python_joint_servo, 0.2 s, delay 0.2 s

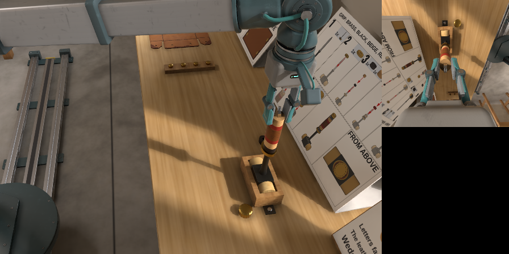R joints 22 101 196 203 0 -101 -113, 829 -320 226, 0 -1 -100, -100 -1 0, 25. Torso joints 586. Camera 570 -795 703, 13 69 -71, 99 -17 2
arm.servo_j([0.389, 1.768, 0.196, 0.203, -0.006, -1.765, -1.967])
arm.gripper.move(0.025)
torso.move(0.586)

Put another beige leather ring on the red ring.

arm.gripper.move(0.041)
